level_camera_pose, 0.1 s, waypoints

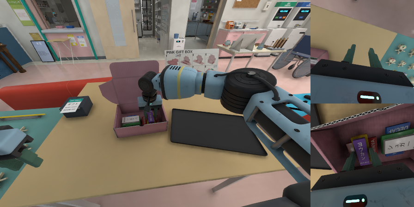R -26 424 383, 0 100 0, -99 0 -17, 41. L -354 312 105, 1 100 0, -99 1 -16, 40. Base. Head -9 41. Camera 1251, 0 66 75, 100 0 0
R494606346500600500401500483041 L411578276501600500401501484040 B500500500 E500500

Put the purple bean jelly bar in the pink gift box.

R493607346500600500401500483045 E504503
